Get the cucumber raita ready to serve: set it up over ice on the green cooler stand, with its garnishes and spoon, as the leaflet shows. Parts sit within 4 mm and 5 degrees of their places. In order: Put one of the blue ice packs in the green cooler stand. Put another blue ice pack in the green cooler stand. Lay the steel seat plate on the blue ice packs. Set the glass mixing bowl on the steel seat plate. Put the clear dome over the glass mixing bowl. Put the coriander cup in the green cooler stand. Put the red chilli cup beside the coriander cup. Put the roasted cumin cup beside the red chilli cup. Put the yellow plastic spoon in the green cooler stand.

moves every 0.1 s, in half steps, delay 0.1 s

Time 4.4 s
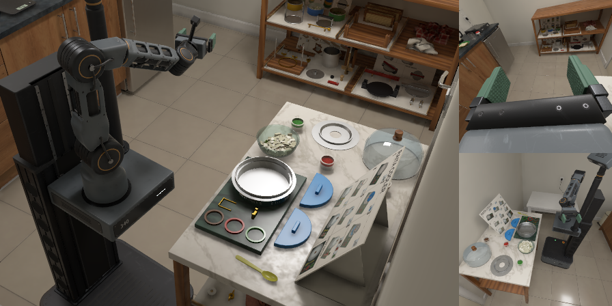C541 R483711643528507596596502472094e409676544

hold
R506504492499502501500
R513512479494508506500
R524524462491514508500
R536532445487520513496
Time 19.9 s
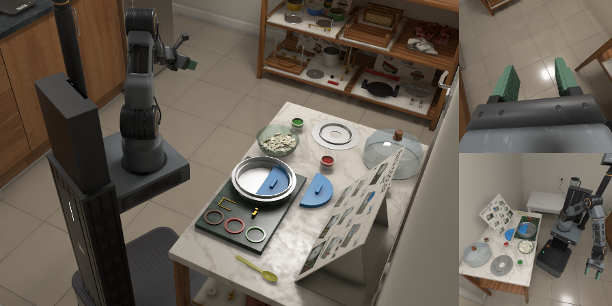C541 R472781719559557558571498430058e444692633

B545501518
R500498497 B534501514
B522500509
B509500502
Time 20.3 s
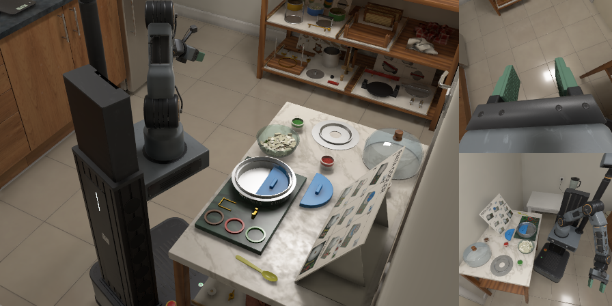C541 R478781733555557561575498434058e453692644

hold
hold
hold
hold
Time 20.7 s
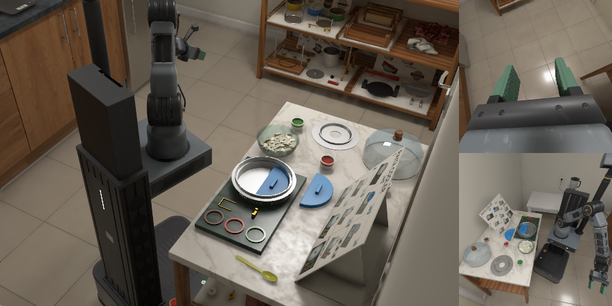C541 R479781733555557561575498434058e453691644

R500500500
hold
hold
R503486494
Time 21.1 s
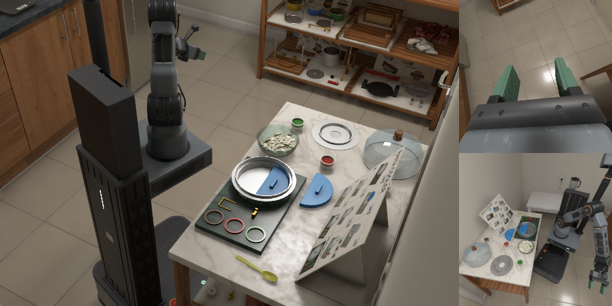C541 R479781733555557561575498434058e453692644

R511474486500498500497
R530482462494494500500
R547498437486492503500
R560506421482492504496
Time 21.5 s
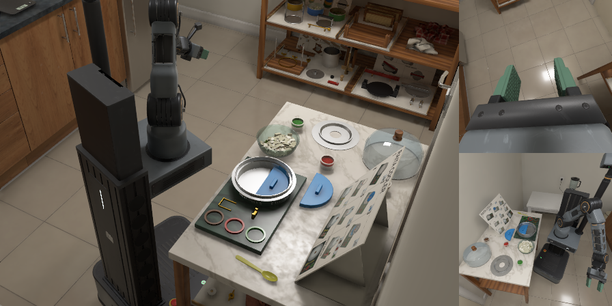C541 R485778725552560560577496437055e456686637

R564506417480494503494
R563506415482494504500
R564508414483496506497
R565508413484498504500
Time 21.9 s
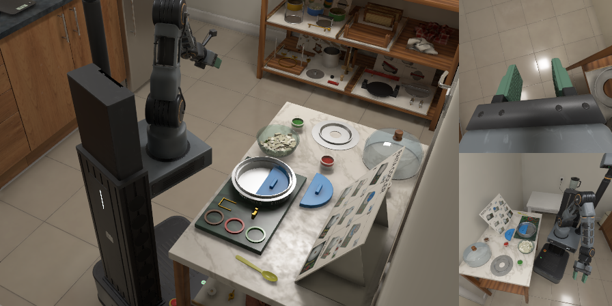C541 R499779706547570554581490442046e462681625

R565508415486498506497
R565506415487500507500
R565506413489502506497
R565508413489504506500
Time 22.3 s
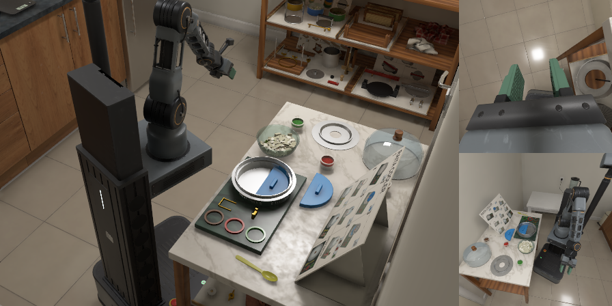C541 R513780687543577548582489443040e464678614

R565508413490506507500
R563508413493506507500
R561508411493506507496
R561508408493506507500
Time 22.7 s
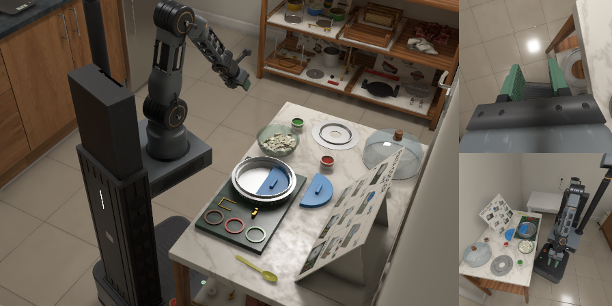C541 R526781668540582542580491441036e466678608

R561508408494508508500
R558508408496508507500
R557510407496508507497
R554508407497506508500
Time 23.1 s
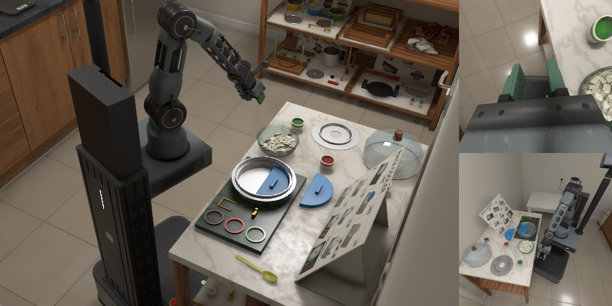C541 R539783648537585538578494437033e469678604

R553508405499506507500
R551506404499506507500
R550506405499504507500
R548506404500502506500
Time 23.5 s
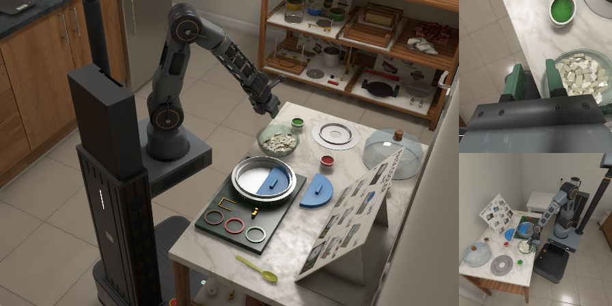C541 R550784627533587537576499435033e476679601

R547506403501502504500
R546506404501500504500
R543506404501498504500
R543506404501498501500
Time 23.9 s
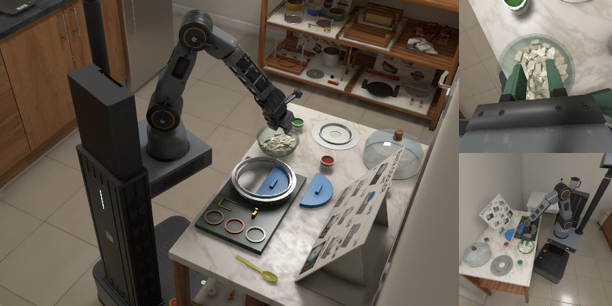C541 R560785606530587539576503435033e485682594

R543506404503496500500
R543506404503492500500
R541504403501492499500
R540504404500490497500
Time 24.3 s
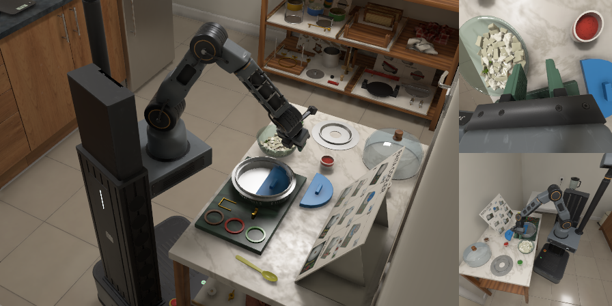C541 R570786585528586543579504439033e494688584

R541504405499488496500
R543504404499486493500
R541506405499486493500
R536514414497486494500
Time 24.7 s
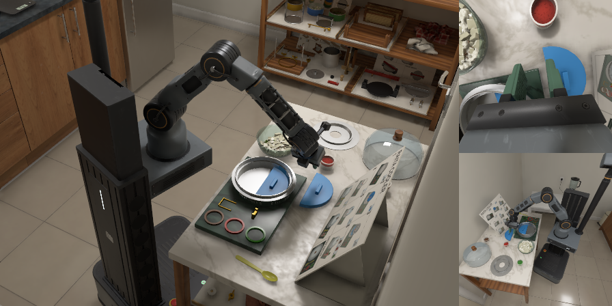C541 R579787563527585546586500448033e503697573

R531524429497488497500
R519534459500492500500
R506538486501498501500
R500524500
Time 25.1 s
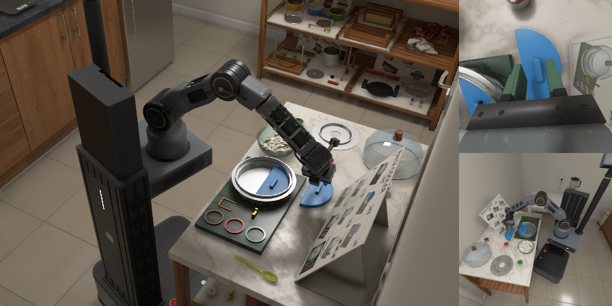C541 R583794553525585547589500454033e509707566

hold
hold
R500500500
R500502500
R504514504501500501500
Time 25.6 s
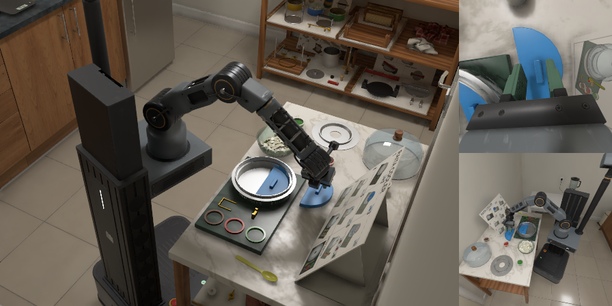C541 R583795553525585547589500454033e509707566

R508526509
R506528506
R501522501
R500512500500500500500
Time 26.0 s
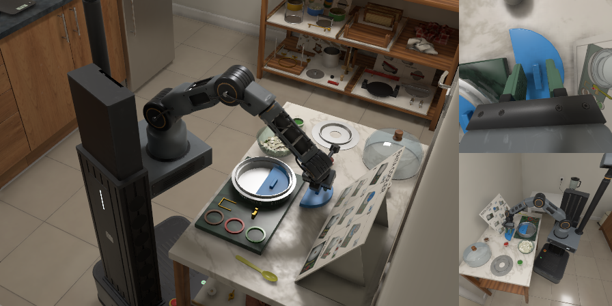C541 R584800555524585548589501454033e511710566

hold
hold
R500500500500500500467
hold
hold
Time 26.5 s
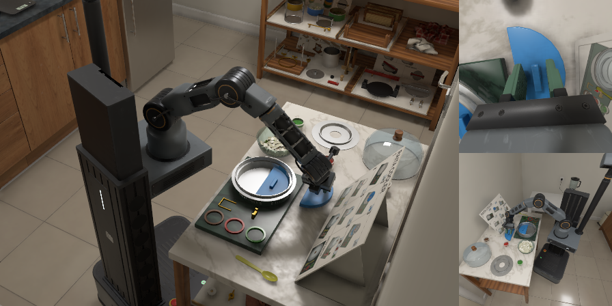C541 R584801555524585548589501454033e512711565

hold
hold
hold
hold
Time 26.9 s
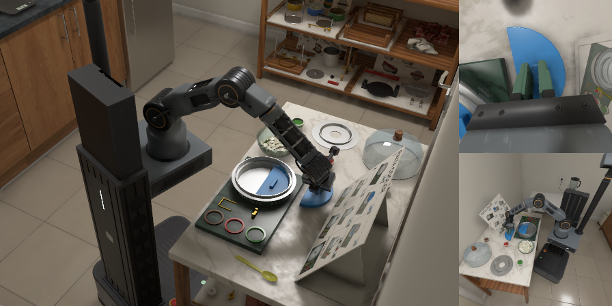C541 R585801555524585548589501454012e512711565

hold
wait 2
R499480501
R499458501500498500500
R496430501500494500500
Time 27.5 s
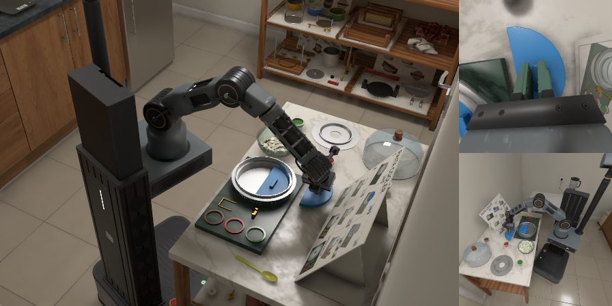C541 R584798555524585548589501454011e510708566

R490414501499488501500
R482424501499476501500
R476448504500466500500
R476474504501464501500
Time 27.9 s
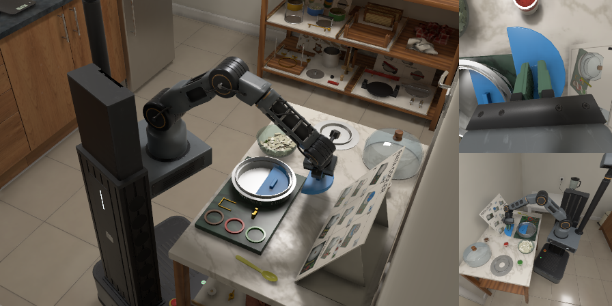C541 R581782555517585550594501467011e506703568

R475490503501464501500
R473500504500462500500
R473500504499462501500
R473500504499462501500
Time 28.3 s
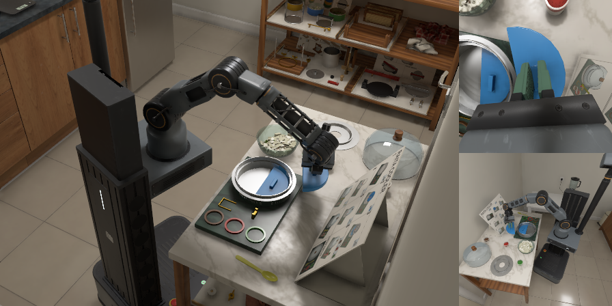C541 R576780556502585553600501495011e507704568

R473500504500462500500
R475500503500464500500
R475498503499464501500
R475498503500462503500
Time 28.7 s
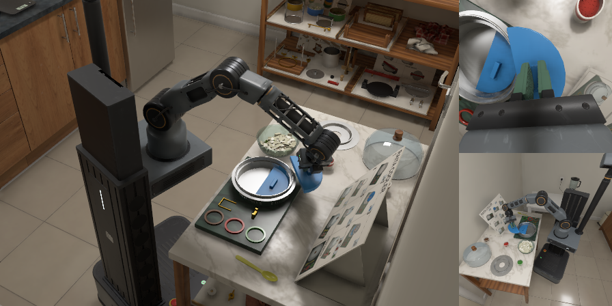C541 R570780557487585551597500523011e508704569

R473498501501462501500
R473500501500464500500
R473500501499464501500
R475498503499462501500
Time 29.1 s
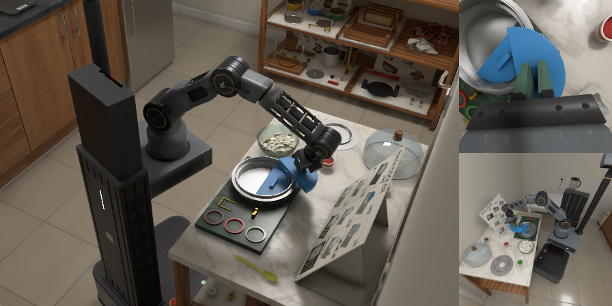C541 R564780557473585546586501550011e508704570

R475498503500462500500
R475498500500464500500
R475500500499464501500
R476498501499462501500
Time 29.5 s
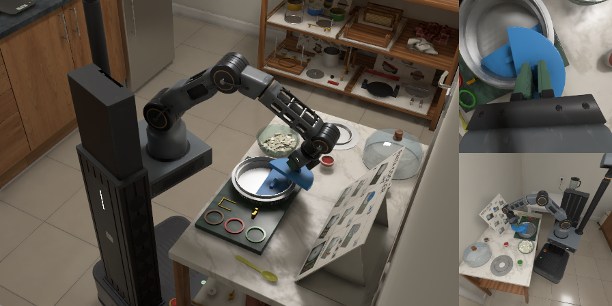C541 R558780557461585536569501573011e508702573

R476498501500462500500
R475498500500464500500
R476498499499464501500
R477498500499462501500
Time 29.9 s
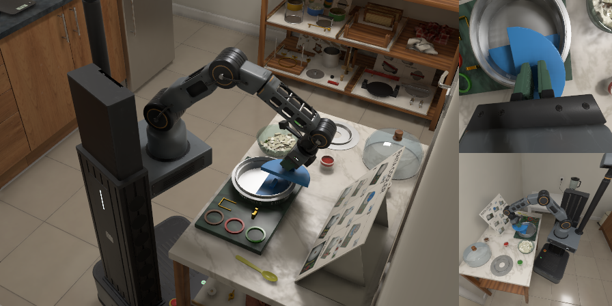C541 R552780557453585523545500589011e506699576

R477500503501464501500
R476498501501464501500
R477498500500462500500
R477498500500462500500
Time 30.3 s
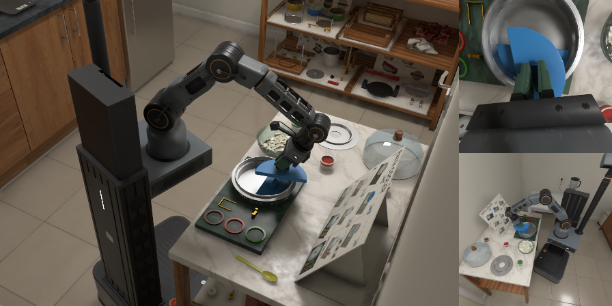C541 R547780557448585509517500598011e503695580

R477498500499464501500
R479498501499464501500
R480498500500464500500
R480498500500464500500
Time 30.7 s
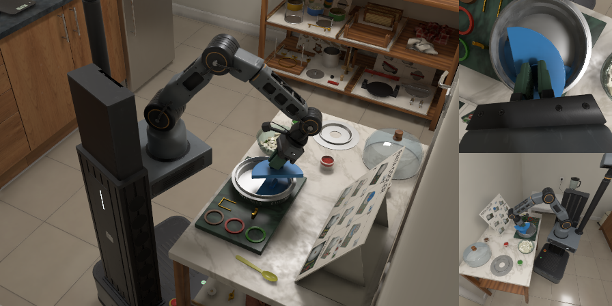C541 R542780557447585494489500599011e500692583

R479498501500462500500
R479498501500462500500
R479498501499464501500
R479498501499464501500
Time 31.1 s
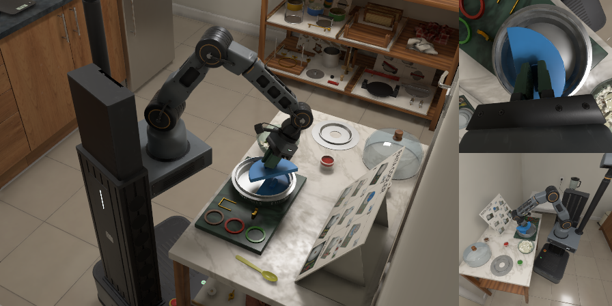C541 R537780557452585479461500592011e494687587

R480498500500464500500
R480498500500464500500
R480498503500462500500
R480498503500462500500
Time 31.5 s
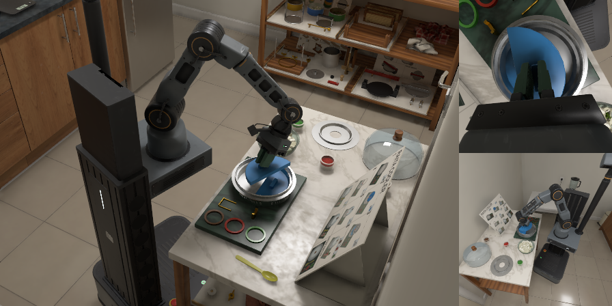C541 R532780557459585466436500577011e487683590

R480498503499464501500
R483500503499466501500
R484502501501468501500
R487512501501478501500
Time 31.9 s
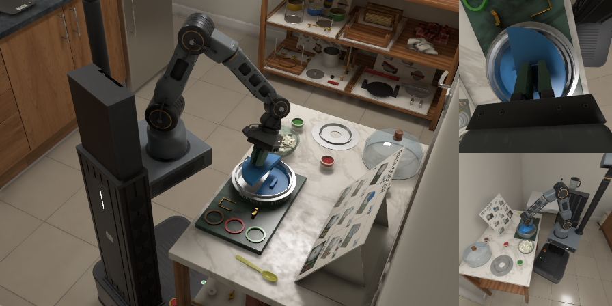C541 R528780557470585456418500557011e481681592

R493522501500488500500
R499516501500494500500
hold
hold
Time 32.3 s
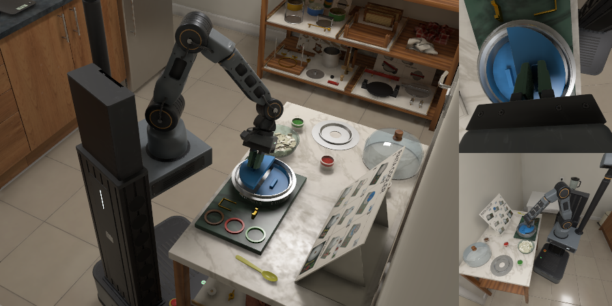C541 R526783558474585454413500549011e481681592

hold
R497512503500500503500
R496528507501502504500
R499540507
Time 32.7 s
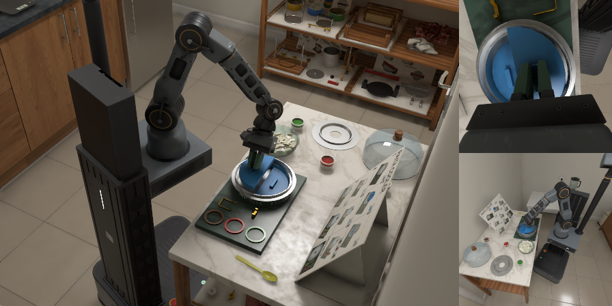C541 R526785558473585454413499549011e484682592

R500542503
R500538500
R500530500
R500522500
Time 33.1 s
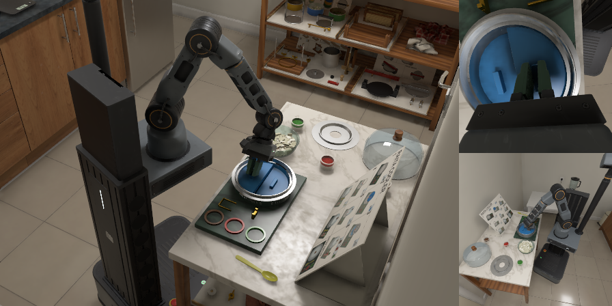C541 R526794558472584455413498550011e490685591

R499512501
R499506501
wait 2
R500500500
hold
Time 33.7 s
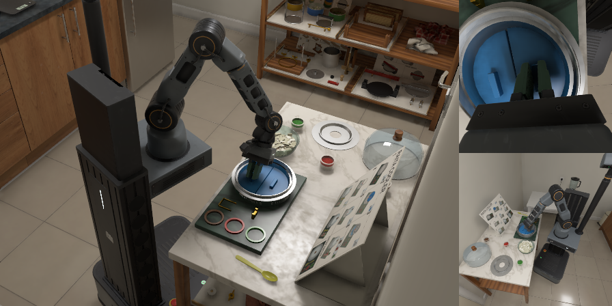C541 R526796558472585455413498550011e491685591

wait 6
R500500500500500500515
hold
hold
hold
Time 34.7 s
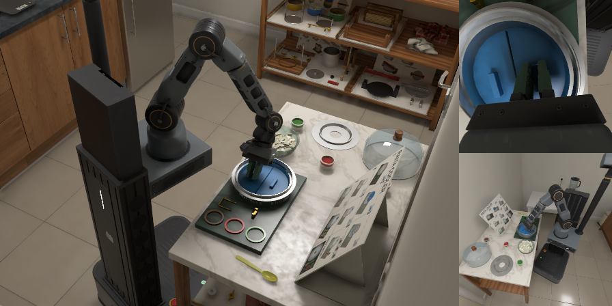C541 R526796558472585455413498550021e491685591

hold
hold
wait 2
R500486500
R501470501500498500500
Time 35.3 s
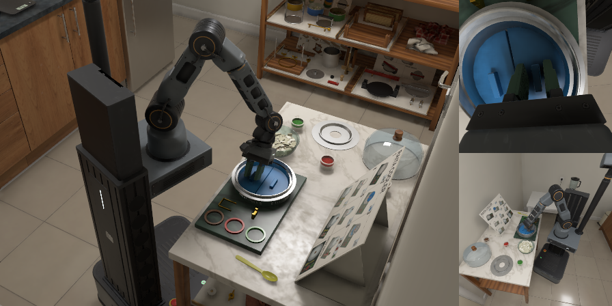C541 R526795558472585455413498550026e490685591

R513452513501494499500
R528444526504488499506
R551464545508480497500
R571490560514474494510
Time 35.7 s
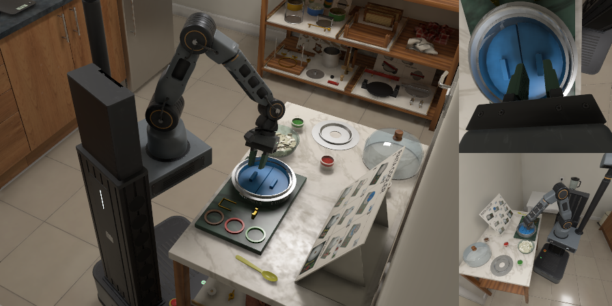C541 R532785564478587455409498541026e484682594

R580504567516470496500
R579506568516470496515
R578506570517470497500
R578506570517468497517
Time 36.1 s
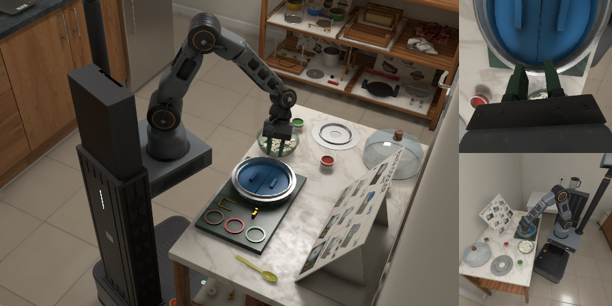C541 R550786579489592463402497519038e491685598

R579508568517468497500
R579508568517470500504
R578506570517470500500
R578506570517470500504
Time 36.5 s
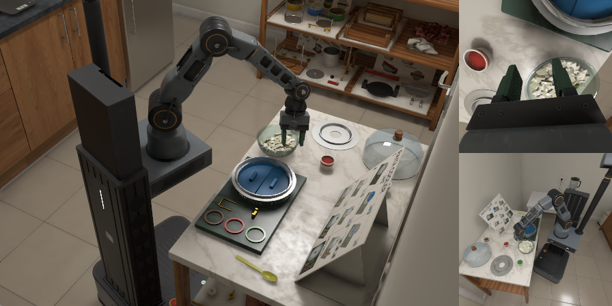C541 R567787595497596473400496495050e499690602

R576506568517470503500
R576508568516468504505
R578508570516468504500
R576508568516470504504
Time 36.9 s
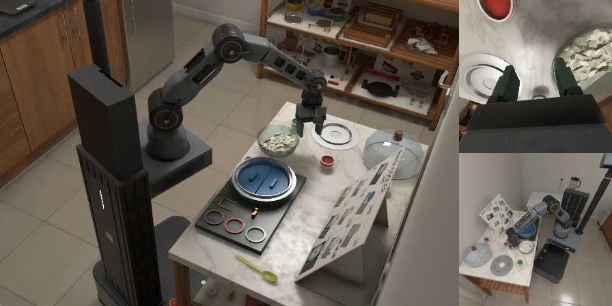C541 R584788610499599485404495471059e510699606

R573510568517470506500
R570514565514472506500
R559532551511478506500
R541548535507484504500
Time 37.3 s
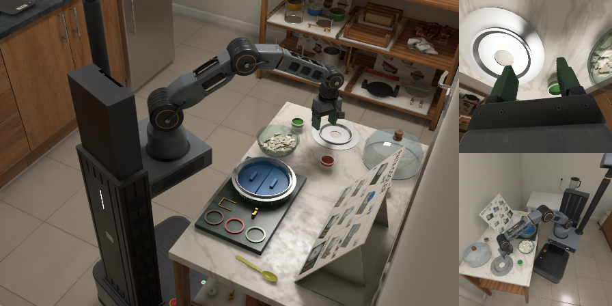C541 R599792624496600495413494452063e522715611

R523552517504492501500
R510544507503498500503
R503524500
R501508499
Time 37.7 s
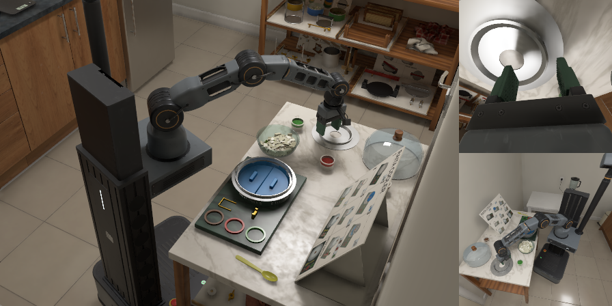C541 R602800627495600498415495448063e526723612

hold
R500500500500500500503
hold
hold
R504518496500500503500
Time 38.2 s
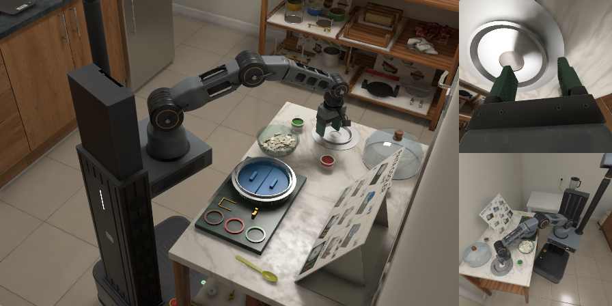C541 R602800627495600498415495448066e526723612

R509534494501500504500
R507536496
R501526499
R500514500
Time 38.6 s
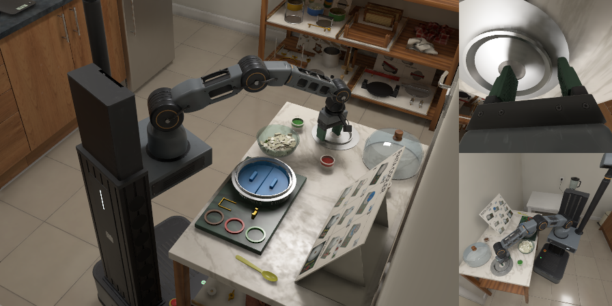C541 R603806626493600498415493448066e528729612

hold
R500502500500500500460
R500502500500500500460
R500502500500500500460
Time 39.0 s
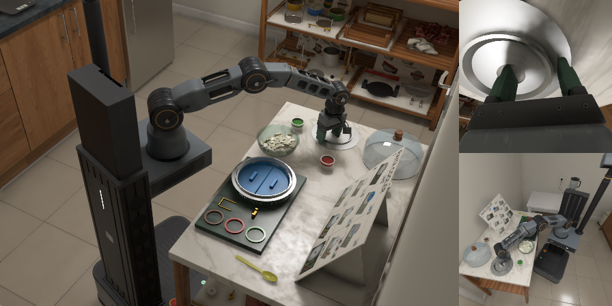C541 R603807626494600498415494448066e528729612

hold
R500502500499500501460
R499502499499500501460
R500502500500500500460
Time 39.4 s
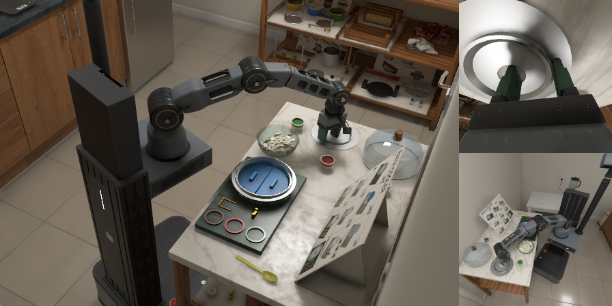C541 R603807626494600498415494448052e528729612

R500502500500500500460
R500502500499500501460
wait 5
R499484499
R494464497
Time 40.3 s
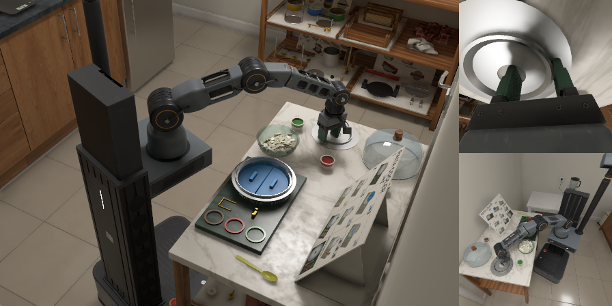C541 R603807626493600498415493448051e528729612

R487438493
R477420483
R462420467
R446434452
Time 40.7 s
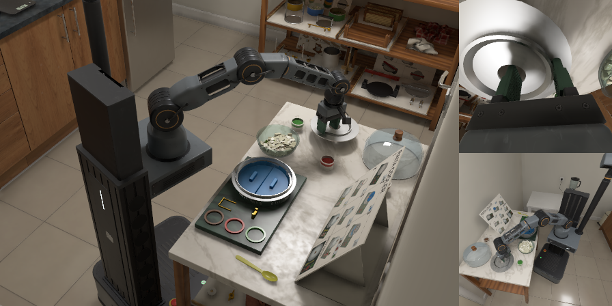C541 R598791622493600498415493448051e522715609

R435458438501500499500
R430478429
R427492426
R427496426
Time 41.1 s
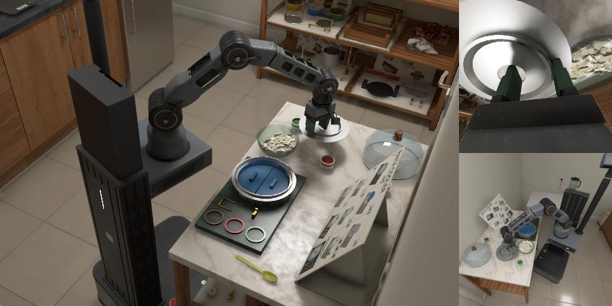C541 R582786607494600499415494448051e510698602

R427498426497500500500
R427498426
R427500426
R427500426
